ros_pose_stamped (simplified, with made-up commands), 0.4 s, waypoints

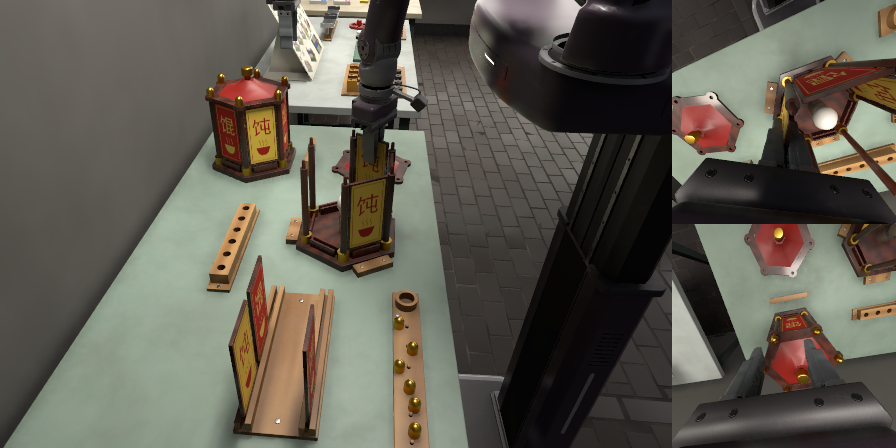R 498 -436 319, 1 0 -100, 3 100 0, 55. L 294 -167 165, 0 0 -100, 55 84 0, 9. Base. Camera 324 734 646, 4 -80 -59, -100 -6 1
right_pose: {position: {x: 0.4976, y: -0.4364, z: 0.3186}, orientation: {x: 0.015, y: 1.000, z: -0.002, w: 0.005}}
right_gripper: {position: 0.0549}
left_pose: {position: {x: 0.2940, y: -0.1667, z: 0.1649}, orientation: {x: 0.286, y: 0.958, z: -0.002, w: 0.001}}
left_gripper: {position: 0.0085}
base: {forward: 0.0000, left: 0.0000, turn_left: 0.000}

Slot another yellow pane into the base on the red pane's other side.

right_pose: {position: {x: 0.4976, y: -0.4366, z: 0.3185}, orientation: {x: 0.015, y: 1.000, z: -0.002, w: 0.004}}
left_pose: {position: {x: 0.2937, y: -0.1665, z: 0.1484}, orientation: {x: 0.299, y: 0.954, z: -0.004, w: 0.003}}
left_gripper: {position: 0.0058}
base: {forward: -0.0001, left: 0.0002, turn_left: 0.000}
